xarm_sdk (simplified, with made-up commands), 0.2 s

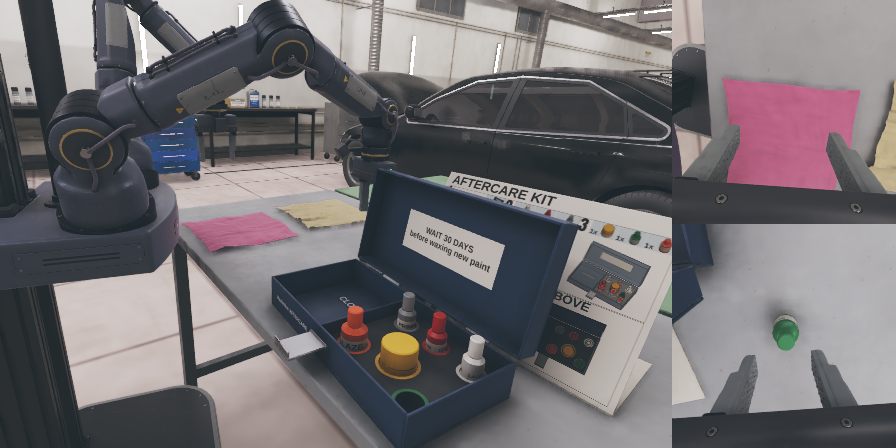R 611 -136 135, 0 0 -100, -15 99 0, 49. L 303 274 201, 0 0 -100, 97 23 0, 80. Base. Camera 180 -953 403, 37 87 -32, 93 -37 4
right.set_servo_cartesian([611.3, -135.8, 134.6, 180.0, -0.2, -171.3])
right.set_gripper_position(380)
left.set_servo_cartesian([303.1, 274.3, 201.3, 180.0, 0.1, 103.3])
left.set_gripper_position(615)
base.move(0.0, 0.0, 0.0)

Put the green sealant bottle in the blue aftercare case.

right.set_servo_cartesian([611.4, -135.8, 125.8, 180.0, -0.2, -171.3])
left.set_servo_cartesian([303.5, 274.3, 201.2, 180.0, 0.1, 103.3])
base.move(0.1, 0.0, 0.0)
